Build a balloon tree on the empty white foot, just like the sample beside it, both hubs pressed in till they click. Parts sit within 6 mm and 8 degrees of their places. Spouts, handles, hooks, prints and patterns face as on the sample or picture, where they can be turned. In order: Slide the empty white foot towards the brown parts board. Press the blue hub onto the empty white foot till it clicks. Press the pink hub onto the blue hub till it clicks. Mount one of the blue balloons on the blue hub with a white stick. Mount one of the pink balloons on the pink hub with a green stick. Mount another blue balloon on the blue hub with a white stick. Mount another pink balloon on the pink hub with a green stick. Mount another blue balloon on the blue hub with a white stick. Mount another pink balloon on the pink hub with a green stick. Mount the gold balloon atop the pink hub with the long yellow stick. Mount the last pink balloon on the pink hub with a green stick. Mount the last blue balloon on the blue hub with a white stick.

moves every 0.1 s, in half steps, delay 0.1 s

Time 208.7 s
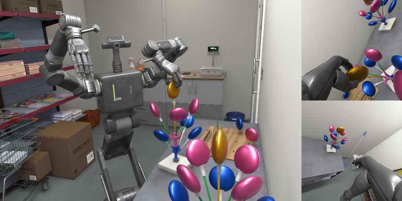C516 R434537483500600501548501412096t515488623i521606624m504606625r487607622l472604602e377542537 L526570550521595523426500568032t517475625i521427625m505429625r490460567l479461560e542526623

L504504508
hold
hold
hold
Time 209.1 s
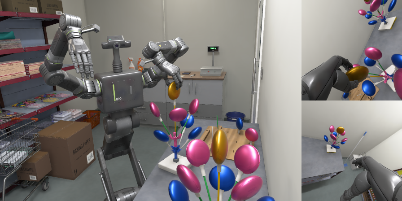C516 R434537483500600501548501412096t515488623i521606624m504606625r487607622l472604602e377542537 L526571551521595523426500568032t517475625i521427625m505429625r490460567l479461560e542526623

hold
L498500502
L498502502
L500504502
L500506504
L502508504
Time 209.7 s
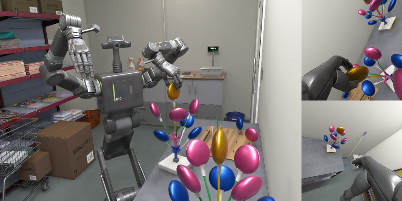C516 R434537483500600501548501412096t515488623i521606624m504606625r487607622l472604602e377542537 L526572551521595523426500568032t517475625i521427625m505429625r490460567l479461560e542526623

L500508502
L500508498502500500500
L498508496504500500500
L500510494506500498500
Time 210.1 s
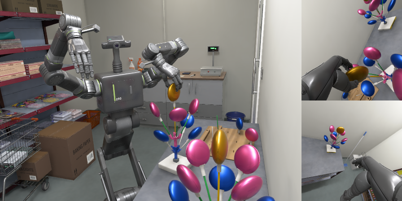C516 R434536484500600501548500412096t515488623i521606624m504606625r487607622l472604602e377542537 L526573550522595523426500568032t517475625i521427625m505429625r490460567l479461560e542527621

L500514498
L500516500
L502516504
L502516504
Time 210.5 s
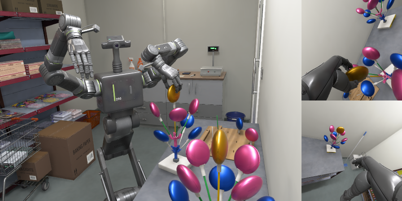C516 R434537483500600501548501412096t515488623i521606624m504606625r487607622l472604602e377542537 L525575549523594525426500568031t516475625i521427625m505429625r490460567l479461560e541527620

L502516504
L502516504
L502516504
hold
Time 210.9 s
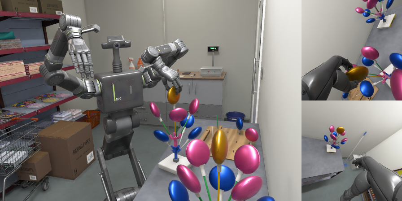C516 R434537484500600501548501412096t515488623i521606624m504606625r487607622l472604602e377542537 L525577549523594525426500568031t516475625i521427625m505429625r490460567l479461560e542528619

L502498504500500500500
hold
hold
hold
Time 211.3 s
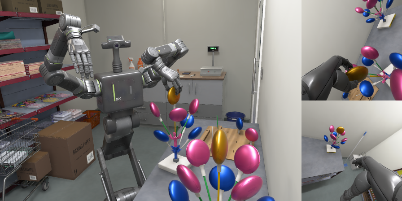C516 R434537483500600501548501412096t515488623i521606624m504606625r487607622l472604602e377542537 L526577549523594525426500568031t516474625i521427626m504429625r490460567l479461560e542528619

hold
hold
Lt499501499i500504499m499500500
L502498504500500502500t499500500i500502500m499500500
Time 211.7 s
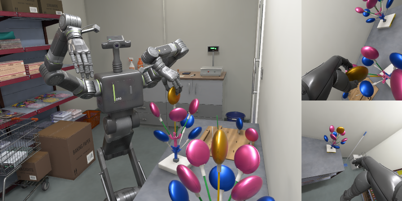C516 R434537483500600501548501412096t515488623i521606624m504606625r487607622l472604602e377542537 L526577549523594525426500568032t516474625i521427626m504429625r490460567l479461560e542528619

Lt500499500i500499500m501500500
Lt500499500i500498500m501499500
Lt501500500i500498500m500498500
Lt500501500i500498500m500498500
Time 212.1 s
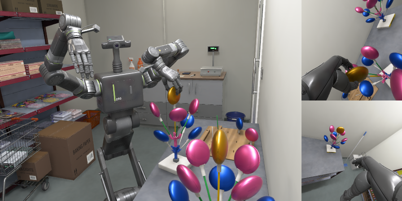C516 R434537483500600501548501412096t515488623i521606624m504606625r487607622l472604602e377542537 L526577549522594525426499568037t516478625i521425626m504426625r490460567l479461560e542528620

Lt500504500i500496500m500496500
Lt500512499i501491500m501490500
Lt500516499i501486500m501486500
Lt499512500i502490500m501490500
Li501497500m501497500
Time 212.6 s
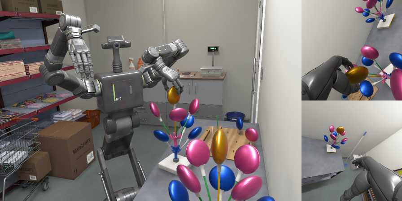C516 R434537483500600501548501412096t515488623i521606624m504606625r487607622l472604602e377542537 L526577549522594525426499568063t516491624i522413626m505414625r490460567l479461560e542528619

Lt500501500i501501500m501500500
hold
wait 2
L500486502
L498472500
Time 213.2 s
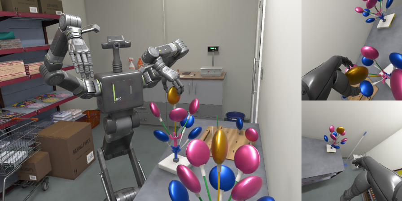C516 R434537483500600501548501412096t515488623i521606624m504606625r487607622l472604602e377542537 L526577549522594526426499568066t515494625i524412626m506412625r490460567l479461560e542528619

L498458506
L505456516
L526476537
L549506560
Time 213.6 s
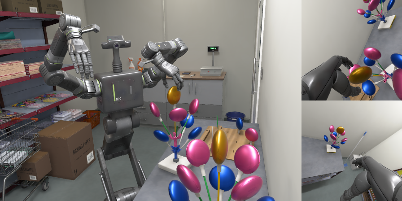C516 R434537483500600501548501412096t515488623i521606624m504606625r487607622l472604602e377542537 L526570550522594525426499568066t515494625i524412626m506412625r490460567l479461560e541526621

L572534573498496500500e564518571
L582546574494490502500e566526577
L588552572490480504500e564534577
L587554566486470507500e560542573
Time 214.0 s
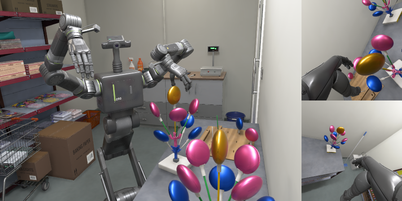C516 R435536484500600501548501412096t515488623i521606624m504606625r487607622l472604602e377542537 L541578565519595523422500563066t515494624i524412626m506412625r490460567l479461560e555531637

L591556562484464505500e556548571
L591558558482464505500e549552570
L593558554484466505500e545554568
L595558551484466505500e539556566
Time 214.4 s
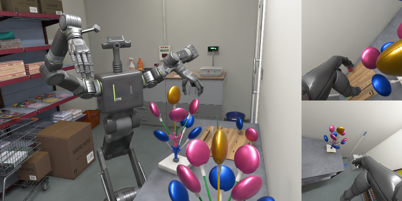C516 R435537483500600501548501412096t515488623i521606624m504606625r487607622l472604602e377542537 L559590576511598516410503543066t515494624i524412626m506412625r490460567l479461560e565541651

L596558547484468503500e533558564
L596560545484470501500e529560563
L596558543486470501500e523558557
L598558541486470501500e519556555
